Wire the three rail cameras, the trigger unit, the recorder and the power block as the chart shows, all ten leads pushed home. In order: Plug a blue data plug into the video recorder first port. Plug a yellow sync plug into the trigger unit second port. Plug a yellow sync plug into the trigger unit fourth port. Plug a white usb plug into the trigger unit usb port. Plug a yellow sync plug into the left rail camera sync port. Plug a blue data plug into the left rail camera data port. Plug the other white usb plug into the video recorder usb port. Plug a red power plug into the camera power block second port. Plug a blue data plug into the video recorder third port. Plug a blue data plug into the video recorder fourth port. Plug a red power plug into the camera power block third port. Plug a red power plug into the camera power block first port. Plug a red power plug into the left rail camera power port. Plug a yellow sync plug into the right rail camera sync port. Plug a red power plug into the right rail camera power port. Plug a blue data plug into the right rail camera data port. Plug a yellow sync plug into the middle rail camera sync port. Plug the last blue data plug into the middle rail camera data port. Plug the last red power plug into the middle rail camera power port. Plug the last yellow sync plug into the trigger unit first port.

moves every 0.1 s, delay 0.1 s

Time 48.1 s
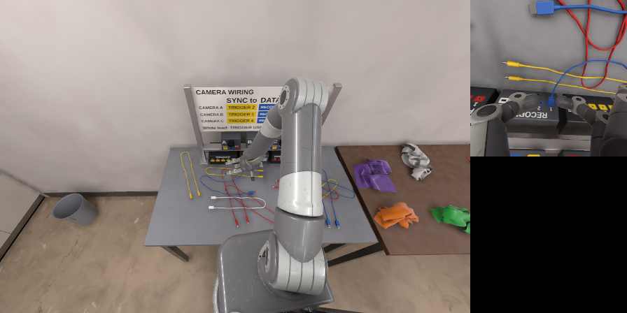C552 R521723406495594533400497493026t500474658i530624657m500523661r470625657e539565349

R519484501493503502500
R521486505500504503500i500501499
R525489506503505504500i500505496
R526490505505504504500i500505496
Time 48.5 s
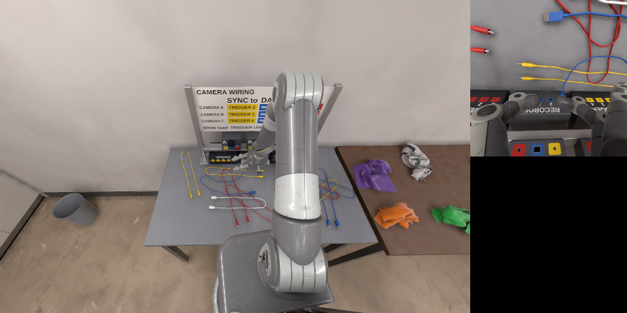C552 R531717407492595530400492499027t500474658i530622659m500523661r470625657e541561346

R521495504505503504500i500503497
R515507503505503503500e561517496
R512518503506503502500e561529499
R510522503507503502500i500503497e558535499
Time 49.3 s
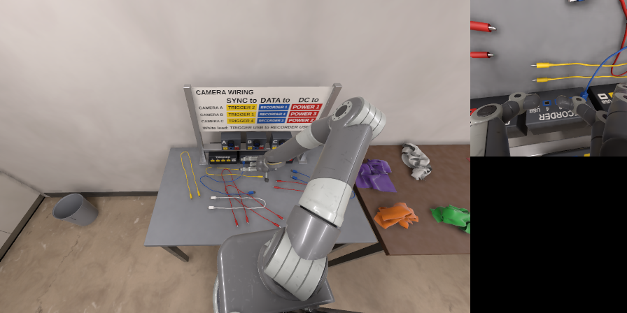C552 R541731410490589544401486505027t500474658i530623659m500523661r470625657e584584345

R500518499501501500500e514525501
R500509499e507512500
Re502504500
hold
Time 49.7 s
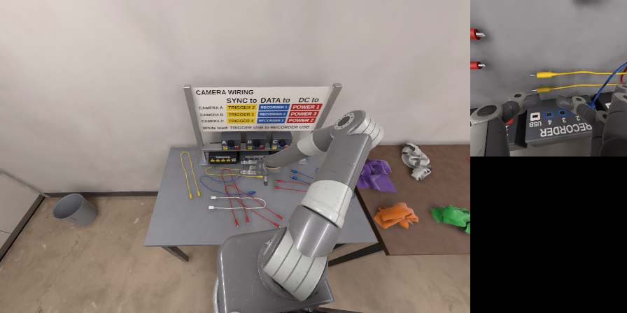C552 R541736409490589545401486506027t500474658i530622659m500523661r470625657e588591345

hold
hold
R499508500t500505500i500503498m500494499
R499517500499500500500
R499519500
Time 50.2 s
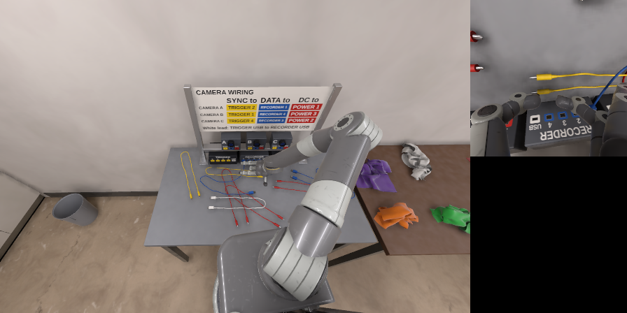C552 R540740409490589544401486506020t500477658i530623658m500520660r470625657e588594346

R499517499t500504500m500497500
R499512493
R500508486t500500499i500499501m500497499r500499501e515513493
R499504480t500506496i500494505m500488494r500494505e521513488
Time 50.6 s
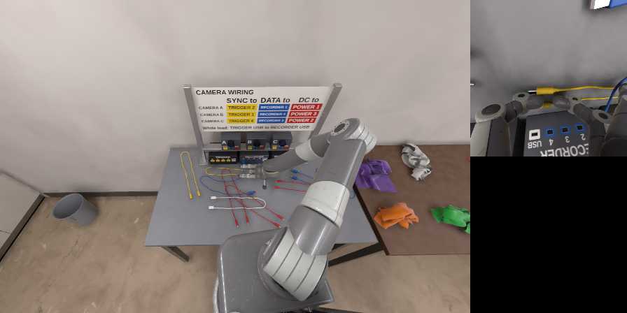C552 R540746406490589544401486506014t500480657i530625657m500517660r470625657e591601346

R499501477t500510494i500493506m500481489r500493506e518509488
R498500476i500492506m500483491r500493506
R498500476t500498503i500504497m500509505r500504497
R499499476i500506495e522510483
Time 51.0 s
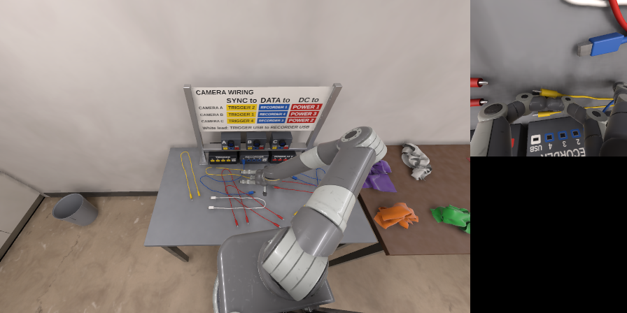C552 R539746396490589544401486506000t500485654i530618662m500505654r470619662e598603341

R499496479e529517476
R500487489m500507503e517504483
R500479500i500503497m500503501
R499479505m500501500
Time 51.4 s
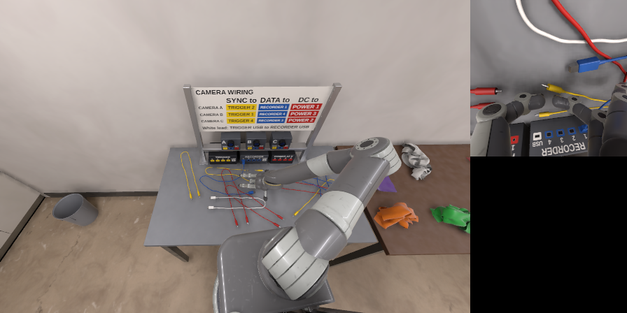C552 R539740391490589544401486506012t500482658i530621660m500517660r470623658e605604334

R500484504t500499500
R500491502
R500497501
hold
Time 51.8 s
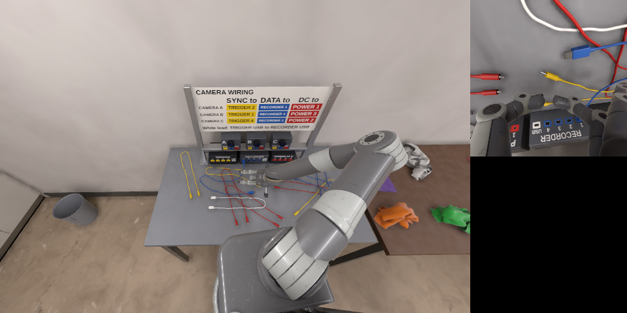C552 R539736392490589544401486506013t500481658i530622659m500517660r470623658e604599334

hold
R500492500500505500500t500495500m500504500
R499484500500511500500t500493500m500506500
R498478500499518500500m500506500
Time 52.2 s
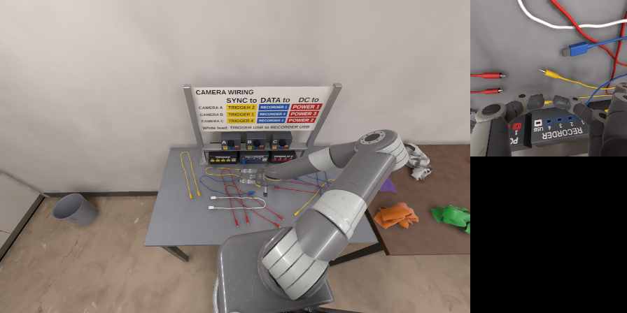C552 R539732392494589545402486514019t500478658i530622659m500520660r470623658e604597333

R497475500497523500500
R497480500493526500500
R496489500491528501500
R496494500490528502500
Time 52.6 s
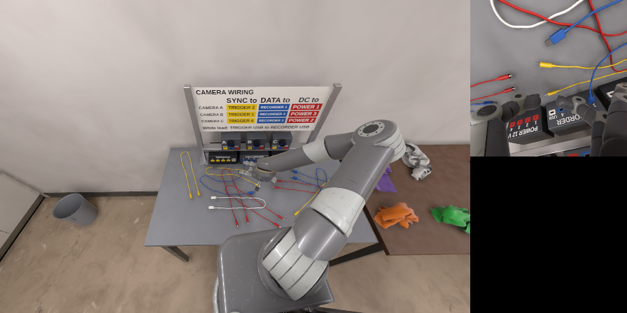C552 R538724392509593536415488552026t500475657i530622659m500523660r470623658e597591338

R496495500490528503500e489505511
R496496500492529503500e492509510
R496498500495530502500e492510510
R496499500499530499500e489510512
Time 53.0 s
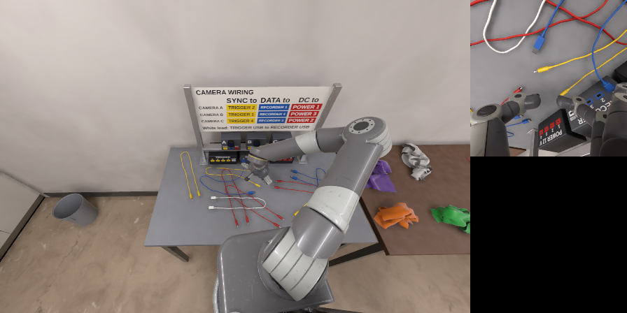C552 R537722391517597519448492585026t500474657i530622659m500523660r470623658e593594342

R495500500501530497500e485510515
R495502499502530494500e477508519
R495504499503529491500e471510522
R495505500503529489500e466512523
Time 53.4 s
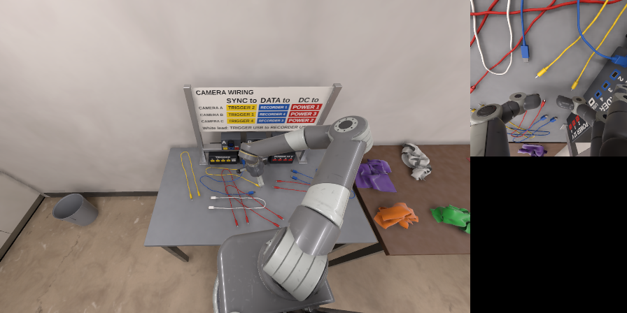C552 R535723390532594510491492599026t500474657i530622659m500523660r470623658e584598350

R495506501502528488500e463514523
R496509500500527488500e464518521
R497513501499526490500e470522517
R498519501500523494500
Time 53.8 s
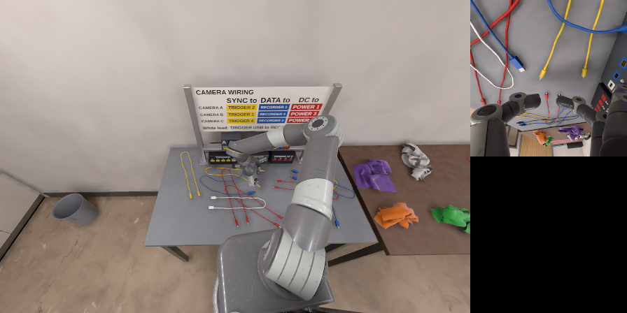C552 R534727390548587493533489594026t500474657i530622659m500523660r470623658e570607358

R499522501500519497500
R501518500500513499500
R501513500500508500500
R500507500500504500500
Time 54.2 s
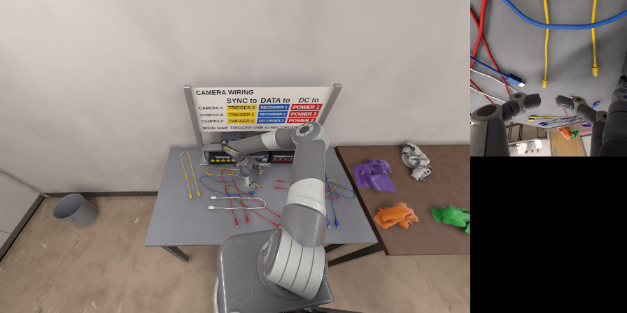C552 R534735390548586482553488584026t500474657i530622659m500523660r470623658e567615360

hold
R500500500
hold
hold
hold
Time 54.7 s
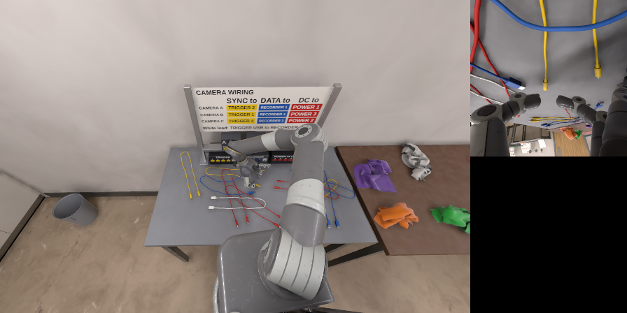C552 R534736390548586482553488584026t500474657i530622659m500523660r470623658e566616361

R500507500500501501500t500506500i500502498m500496500
R500515500t500507500m500495500
R500518499501501500500m500495500
R499517500m500495500
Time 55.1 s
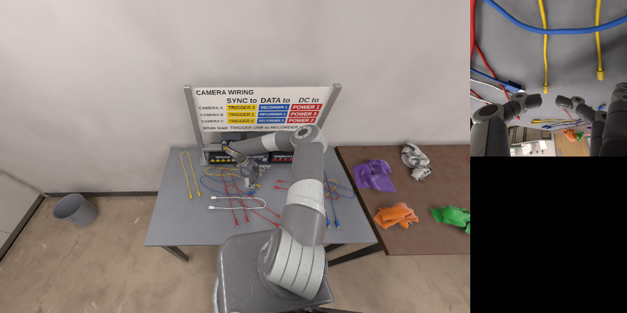C552 R534740390547586481554488583018t500479657i530622660m500520660r470623658e566620361

R499514500t500502500m500495500e499513500
R500510500t500502500m500495500e502512499
R501505500t500503500m500495500e500505500
R500501500t500504500m500495500
